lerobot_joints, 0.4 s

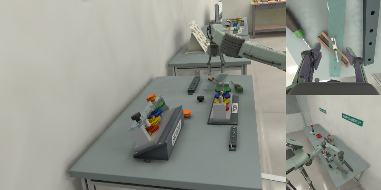R joints -2 111 84 95 68 95 23, 560 -383 100, 0 1 -100, 88 -48 0, 65. Torso joints 604. Base. Camera 915 1337 568, 5 -95 -32, -99 -2 -11
{"j1.pos": -1.6, "j2.pos": 111.3, "j3.pos": 83.7, "j4.pos": 94.9, "j5.pos": 68.1, "j6.pos": 94.6, "j7.pos": 23.5, "grip.pos": 54, "t1.pos": 603.8, "forward.pos": 0.0, "left.pos": 0.0, "turn_left.pos": 0.0}

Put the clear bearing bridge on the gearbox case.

{"j1.pos": 1.2, "j2.pos": 108.3, "j3.pos": 87.6, "j4.pos": 95.2, "j5.pos": 71.7, "j6.pos": 90.8, "j7.pos": 21.8, "grip.pos": 54, "t1.pos": 603.9, "forward.pos": 0.0, "left.pos": 0.0, "turn_left.pos": 0.0}
